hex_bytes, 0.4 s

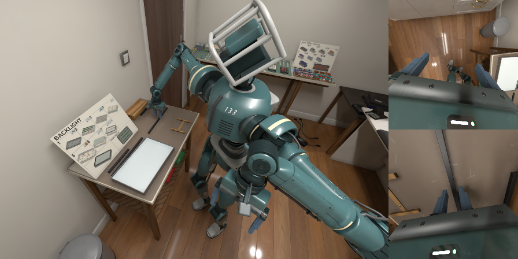R -222 844 1013, 0 100 0, -95 0 30, 26. L 132 498 191, -14 97 -19, -79 0 61, 110. Base. Camera 884, 4 69 72, 100 -5 0

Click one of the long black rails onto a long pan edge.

803800909800800800C28800800800800800800000800800800
